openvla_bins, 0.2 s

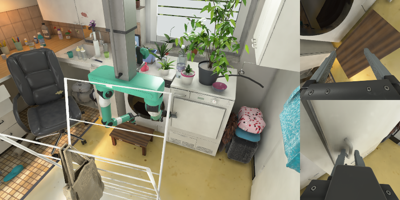R 267 172 1923, 74 21 63, 45 54 -71, 25. L -173 222 1943, 7 27 96, 49 83 -27, 80. Base. Camera 1809, 0 -79 -61

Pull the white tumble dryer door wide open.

128 128 128 129 128 130 0 128 128 128 128 128 128 255 128 128 128
